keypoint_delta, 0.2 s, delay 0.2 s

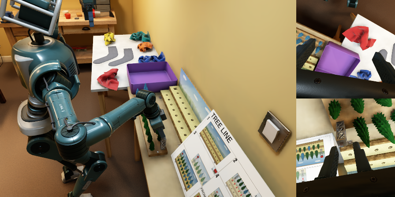R 79 652 615, 35 93 6, -20 1 98, 29. L -292 312 1053, 0 100 0, -43 0 90, 110. Base. Camera 758, 2 61 80, 100 -3 0

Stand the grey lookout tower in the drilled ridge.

R504510496501500498502500499 L500500500 B500500500
